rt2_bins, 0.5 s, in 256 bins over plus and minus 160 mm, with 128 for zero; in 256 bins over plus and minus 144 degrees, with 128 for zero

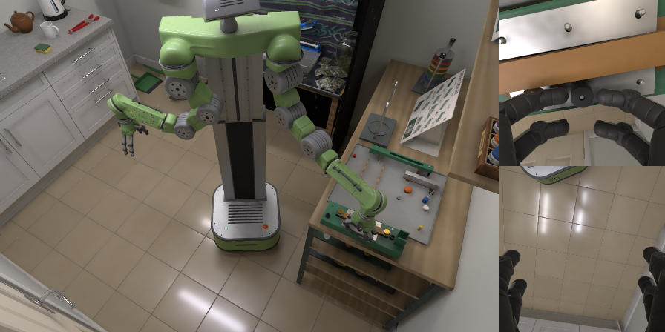R 22 -514 143, 0 0 -100, 95 -31 0, 126, tips 18 -74 147, 18 74 147, -18 74 147, -18 -74 147. L 509 499 58, 1 -1 -100, 68 73 0, 26, tips 18 21 131, 18 -21 131, -18 -20 131, -18 20 130. Base. Camera 1136 77 1341, -62 -2 -79, 2 100 -4

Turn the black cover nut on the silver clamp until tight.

0 128 128 128 128 128 128 0 128 128 128 128 128 128 128 128 128 128 128 128 131 134 128 128 128 150 226 128 124 128 128 133 128 128 133 128 128 125 128 128 128 128
